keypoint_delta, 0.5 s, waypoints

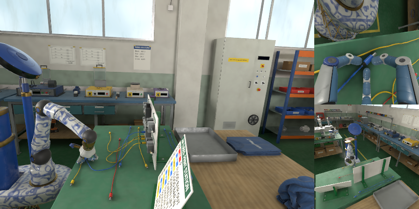R -413 635 1066, -29 82 49, 54 -28 79, 26, tips 0 -21 133, 18 11 133, -18 11 133. Base. Camera 647, 1 24 97, 100 -4 0

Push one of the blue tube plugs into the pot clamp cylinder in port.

R498508500503499504497501496t500503500i496498500m503498500 B500500500
